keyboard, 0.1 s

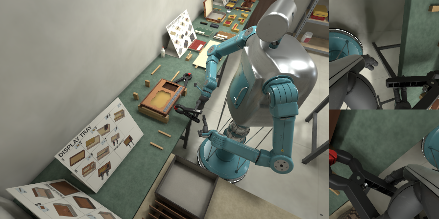R 199 926 748, -48 0 -88, 0 100 0, 85, tips 14 0 125, 24 98 126, 7 102 125. L 231 927 676, -19 0 98, 0 -100 0, 96, tips 15 34 109, 22 -127 109, 4 -128 111. Base. Camera 1011, 0 76 65, 100 -1 0

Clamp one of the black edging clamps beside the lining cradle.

R> x15 L> a1 f1 w7 index 0 1 1 middle 0 2 1
